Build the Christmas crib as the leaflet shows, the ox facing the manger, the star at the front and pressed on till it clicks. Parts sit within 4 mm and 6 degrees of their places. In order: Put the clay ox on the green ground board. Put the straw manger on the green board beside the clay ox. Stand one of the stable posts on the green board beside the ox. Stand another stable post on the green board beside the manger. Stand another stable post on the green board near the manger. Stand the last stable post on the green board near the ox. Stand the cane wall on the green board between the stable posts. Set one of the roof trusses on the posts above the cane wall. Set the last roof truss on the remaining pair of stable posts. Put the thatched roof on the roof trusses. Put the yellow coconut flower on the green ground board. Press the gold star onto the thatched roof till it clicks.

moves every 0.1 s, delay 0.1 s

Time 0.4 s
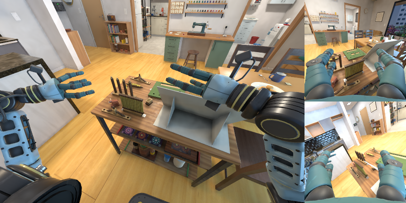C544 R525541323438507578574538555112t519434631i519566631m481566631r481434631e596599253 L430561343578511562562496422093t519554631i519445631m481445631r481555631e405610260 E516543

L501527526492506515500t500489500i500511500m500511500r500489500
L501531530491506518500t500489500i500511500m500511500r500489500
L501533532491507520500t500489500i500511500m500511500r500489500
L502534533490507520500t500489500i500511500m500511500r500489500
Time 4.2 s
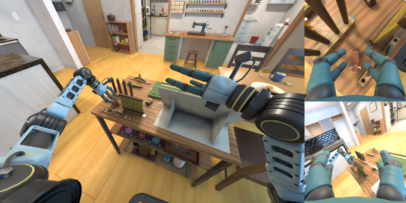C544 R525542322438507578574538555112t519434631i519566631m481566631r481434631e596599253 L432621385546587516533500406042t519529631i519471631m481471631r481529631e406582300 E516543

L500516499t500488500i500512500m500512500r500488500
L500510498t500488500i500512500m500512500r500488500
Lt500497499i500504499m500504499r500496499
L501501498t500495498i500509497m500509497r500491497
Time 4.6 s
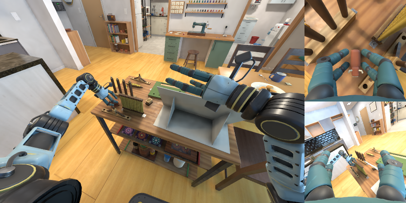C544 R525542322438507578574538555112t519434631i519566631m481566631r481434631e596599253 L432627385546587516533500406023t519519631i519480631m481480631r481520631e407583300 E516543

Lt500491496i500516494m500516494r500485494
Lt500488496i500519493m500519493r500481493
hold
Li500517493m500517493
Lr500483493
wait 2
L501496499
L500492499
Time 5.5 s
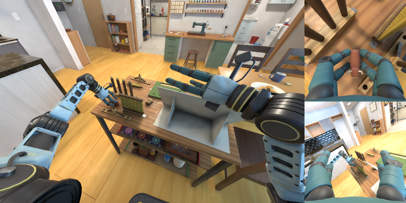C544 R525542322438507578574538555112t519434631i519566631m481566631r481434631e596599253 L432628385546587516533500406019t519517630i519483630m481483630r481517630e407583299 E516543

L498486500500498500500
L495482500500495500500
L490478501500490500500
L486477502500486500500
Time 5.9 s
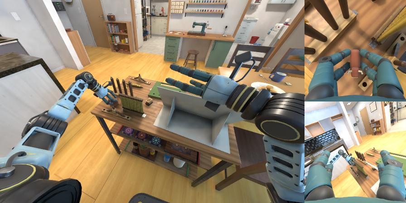C544 R525542322438507578574538555112t519434631i519566631m481566631r481434631e596599253 L431624385545587517535500406019t519517630i519483630m481483630r481517630e406582299 E516543

L482477504500483500500
L480477504500481500500e492497495
L478477505501479500500
L478478505501478500500
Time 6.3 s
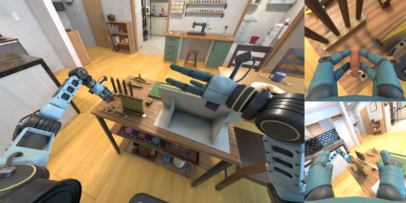C544 R525542322438507578574538555112t519434631i519566631m481566631r481434631e596599253 L424615388541587527555500417019t519517630i519483630m481483630r481517630e401580297 E516543

L478478505500479501500
L478477505500479500500
L478477505500479500500
L478478505500479500500
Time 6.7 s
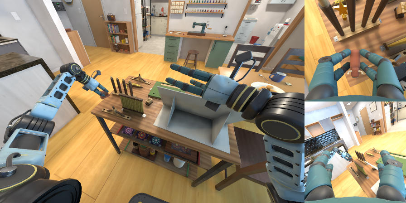C544 R525541322438507578574538555112t519434631i519566631m481566631r481434631e596599253 L415607390532587536575500434019t519517630i519483630m481483630r481517630e398577295 E516543

L479478505500479500500
L479477505500479501500
L479478505501478501500
L479478505501479500500
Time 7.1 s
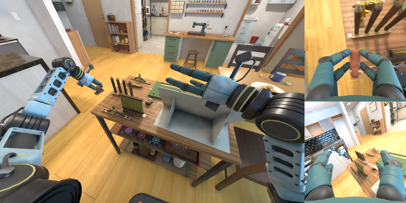C544 R525541322438507578574538555112t519434631i519566631m481566631r481434631e596599253 L407600393521588543590500456019t519517630i519483630m481483630r481517630e397574296 E516543

L480479504501480500500
L482480504500482500500
L486485503500486501500
L491490502500490501500
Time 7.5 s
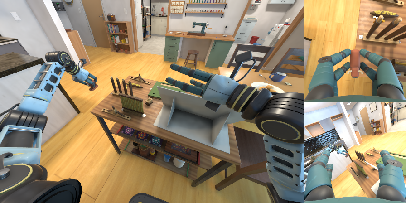C544 R525541322438507578574538555112t519434631i519566631m481566631r481434631e596599253 L400593395511587547598500479019t519517630i519483630m481483630r481517630e397571297 E516543

L495494500
L499496499
hold
hold
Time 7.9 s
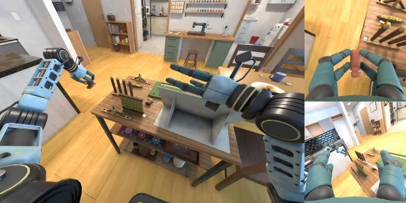C544 R525541322438507578574538555112t519434631i519566631m481566631r481434631e596599253 L398591395507588548599500485019t519517630i519483630m481483630r481517630e397570297 E516543

hold
B500501499
B499504497
B498509493
B496515489
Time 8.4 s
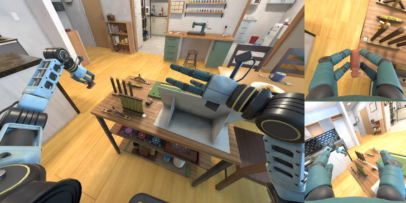C544 R525541322438507578574538555112t519434631i519566631m481566631r481434631e596599253 L398591396507588548599501485019t519517630i519483630m481483630r481517630e397570297 E516543

B495520485
B494525482
B493530478
B492534475
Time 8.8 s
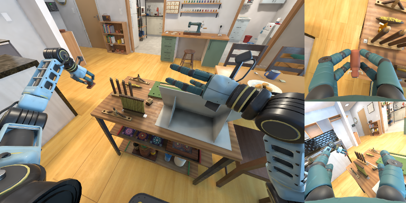C544 R525541322438507578574538555112t519434631i519566631m481566631r481434631e596599253 L398591395507587548599501485019t519517630i519483630m481483630r481517630e397570297 E516543

B491538472
B490542469
B490546466
B489550463
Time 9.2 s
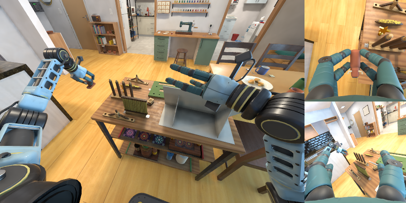C544 R525541322438507578574538555112t519434631i519566631m481566631r481434631e596599253 L398591396507588548599501485019t519517630i519483630m481483630r481517630e397570297 E516543

B489554460
B488557458
B487560456
B487562454
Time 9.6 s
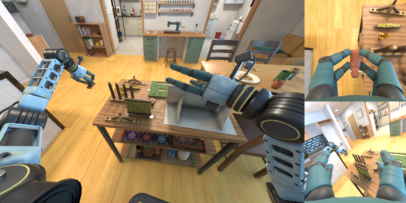C544 R525541322438507578574538555112t519434631i519566631m481566631r481434631e593599251 L398591396507588548599500485019t519517630i519483630m481483630r481517630e395570299 E516543

B487564453
B486566452
B486567450
B486568449
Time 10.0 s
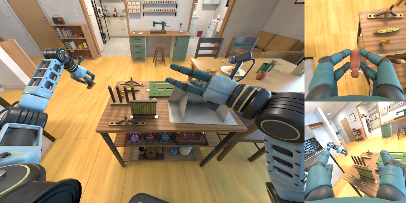C544 R525542322438507578574538555112t519434631i519566631m481566631r481434631e593599251 L398591396507588548599500485019t519517630i519483630m481483630r481517630e395570300 E516543

B486569449
B485570449
B485569449
B486569449
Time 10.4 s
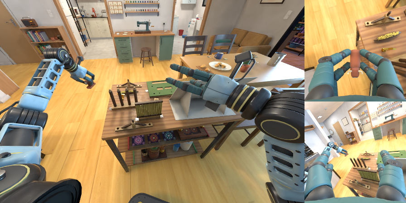C544 R525541322438507578574538555112t519434631i519566631m481566631r481434631e596599253 L398591396507588548599500485019t519517630i519483630m481483630r481517630e397570298 E516543

B486568449
B486567450
B486565452
B487564454
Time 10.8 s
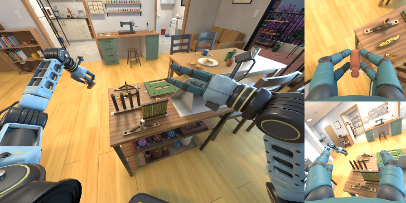C544 R525541322438507578574538555112t519434631i519566631m481566631r481434631e596599253 L398591396507588548599500485019t519517630i519483630m481483630r481517630e398570298 E516543

B487561455
B488558457
B488555459
B489552461
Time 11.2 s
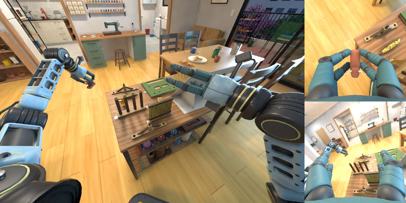C544 R526541322438507578574538555112t519434631i519566631m481566631r481434631e597599253 L398592396507588548599500485019t519517630i519483630m481483630r481517630e398570298 E516543

B489549464
B490545467
B491541470
B492537472
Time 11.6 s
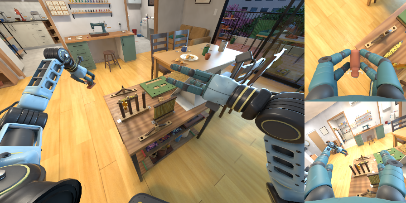C544 R526541322438507578574538555112t519434631i519566631m481566631r481434631e595599252 L398591396507588548599500485019t519517630i519483630m481483630r481517630e397570299 E516543

B492532476
B493527480
B495522483
L501498498 B496518486
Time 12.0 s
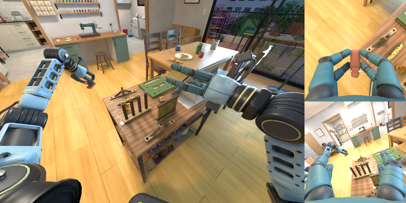C544 R526541322438507578574538555112t519434631i519566631m481566631r481434631e597599252 L398592395507588548599500485019t519517630i519483630m481483630r481517630e398570297 E516543

B497513491
B498508495
B499503497
B498503496
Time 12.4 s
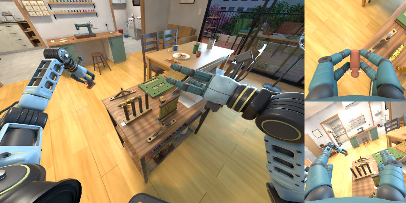C544 R526541322438507578574538555112t519434631i519566631m481566631r481434631e597599252 L398592395507588548599500485019t519517630i519483630m481483630r481517630e398570297 E516543

B497506493
B494511487
B492515482
B490520477
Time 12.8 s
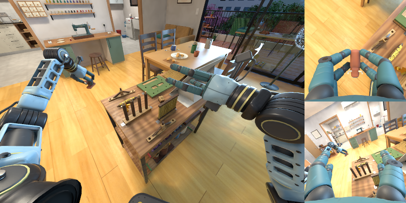C544 R525542322438507578574538555112t519434631i519566631m481566631r481434631e595599252 L397591395507588548599501485019t519517630i519483630m481483630r481517630e396570297 E516543

B488524472
B486528467
B485532462
B483536457
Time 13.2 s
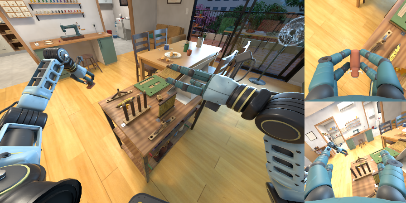C544 R525541322438507578574538555112t519434631i519566631m481566631r481434631e596599253 L397591395507588548599500485019t519517630i519483630m481483630r481517630e397570297 E516543

B481540453
B479544449
B478547445
B477550442
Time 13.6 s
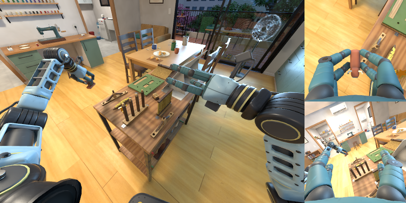C544 R525541322438507578574538555112t519434631i519566631m481566631r481434631e594599250 L397591396507588548599501485019t519517630i519483630m481483630r481517630e396570299 E516543

B476553438
B475556435
B474559432
B473561429
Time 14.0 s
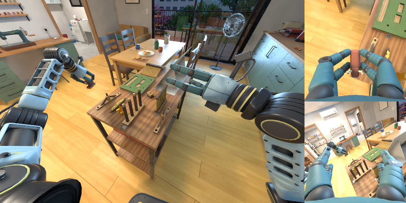C544 R525541322438507578574538555112t519434631i519566631m481566631r481434631e596599253 L398591396507588548599501485019t519517630i519483630m481483630r481517630e397570298 E516543

B472563427
B471564425
B471566423
B470567422
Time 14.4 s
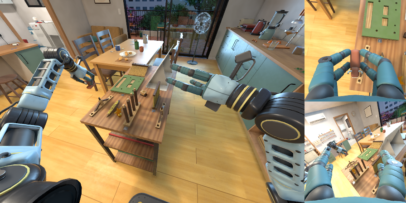C544 R525541322438507578574538555112t519434631i519566631m481566631r481434631e596599253 L398591396507588548599500485019t519517630i519483630m481483630r481517630e397570298 E516543

B470568421
B470569420
B470570420
B470569420
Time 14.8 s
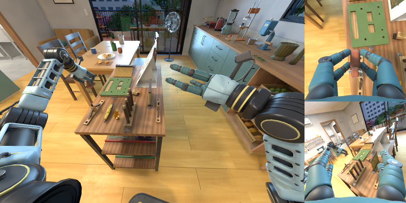C544 R525541323438507578574538555112t519434631i519566631m481566631r481434631e596599253 L398591396507587548599500485019t519517630i519483630m481483630r481517630e397570298 E516543

B470569420
B470568421
B470567422
B471566423
